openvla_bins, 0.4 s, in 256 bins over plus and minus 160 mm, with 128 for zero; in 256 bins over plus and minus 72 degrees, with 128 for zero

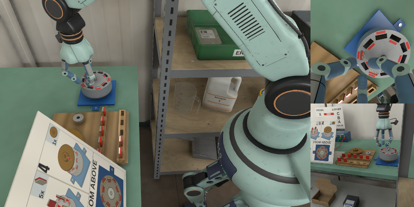R -237 -82 751, -2 68 73, 96 -20 21, 25, tips 0 -19 146, 16 10 147, -20 12 146. Base. Camera 584, 4 -69 -72

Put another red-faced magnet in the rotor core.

157 152 95 128 92 90 40 128 129 128 127 127 128 129 127 128 128 128 128
